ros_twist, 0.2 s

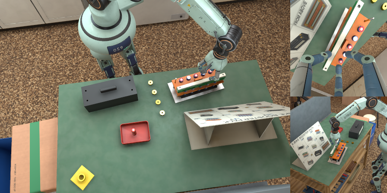R 543 256 162, -3 -7 -100, -96 27 1, 41, tips 0 -29 147, 24 14 147, -24 14 147. Base. Camera 850 -241 1097, -35 18 -92, 51 86 -3

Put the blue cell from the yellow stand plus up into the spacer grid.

twist: {linear: {x: 0.000, y: 0.002, z: -0.015}, angular: {x: 0.01, y: 0.02, z: 0.19}}
gripper: {position: 0.051}
thumb: {thumb_x: 0.000, thumb_y: 0.000, thumb_z: 0.000}
index: {index_x: 0.000, index_y: 0.000, index_z: 0.000}
middle: {middle_x: 0.000, middle_y: 0.000, middle_z: 0.000}
cmd_vel: {linear: {x: 0.000, y: 0.000}, angular: {z: 0.00}}
